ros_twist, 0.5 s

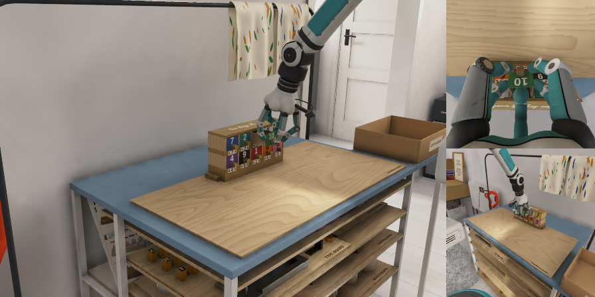R 648 -109 139, 29 -5 -95, 87 44 24, 42, tips 0 -35 146, 33 -10 147, 22 22 148, 13 -17 93, -28 -10 147. Base. Camera 83 1043 487, 51 -80 -30, -84 -54 1

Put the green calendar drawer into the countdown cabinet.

twist: {linear: {x: 0.049, y: -0.004, z: -0.005}, angular: {x: -0.02, y: -0.10, z: -0.08}}
gripper: {position: 0.027}
thumb: {thumb_x: 0.000, thumb_y: 0.000, thumb_z: 0.000}
index: {index_x: 0.000, index_y: 0.000, index_z: 0.000}
middle: {middle_x: 0.000, middle_y: 0.000, middle_z: 0.000}
ring: {ring_x: 0.000, ring_y: 0.000, ring_z: 0.000}
little: {little_x: 0.000, little_y: 0.000, little_z: 0.000}
cmd_vel: {linear: {x: 0.000, y: 0.000}, angular: {z: 0.000}}
